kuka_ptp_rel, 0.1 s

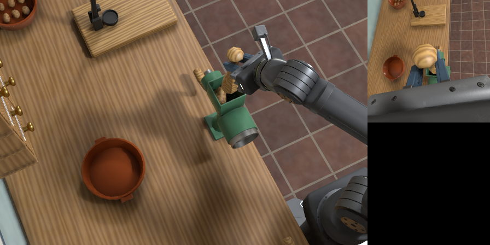R joints 59 -13 99 -14 51 -160, 205 -392 418, 19 -69 -70, -96 -26 0, 24. Camera 559 104 1618, -15 -32 -94, -90 43 -1

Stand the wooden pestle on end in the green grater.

PTP_REL {A1 -0.15, A2 -0.02, A3 1.15, A4 -0.52, A5 -0.61, A6 0.40}
GRIP(20.2)
